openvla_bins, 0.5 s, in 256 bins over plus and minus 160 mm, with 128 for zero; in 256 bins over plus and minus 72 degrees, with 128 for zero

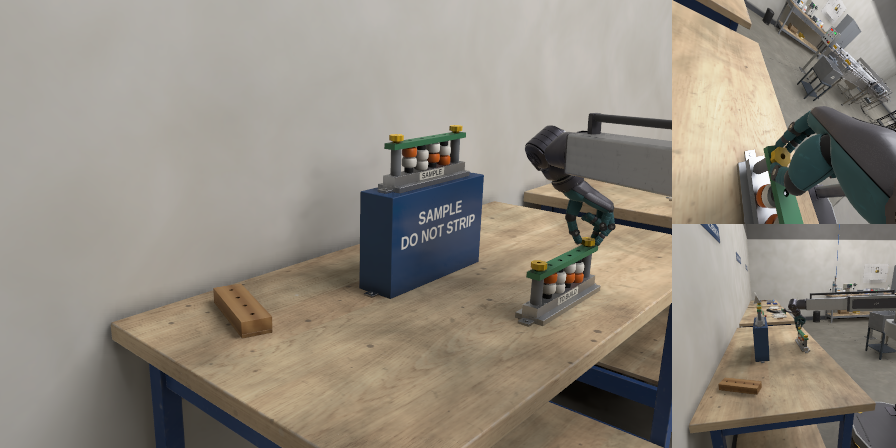R 539 30 1403, 0 96 28, 100 -1 5, 21, tips 15 30 121, 23 65 122, 6 67 123, -8 28 64, -17 31 56. Base. Camera 526, 0 -96 -27

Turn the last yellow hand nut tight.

128 128 127 128 156 135 70 128 116 132 129 135 129 128 135 130 128 128 129 128 128 128 128 128 128
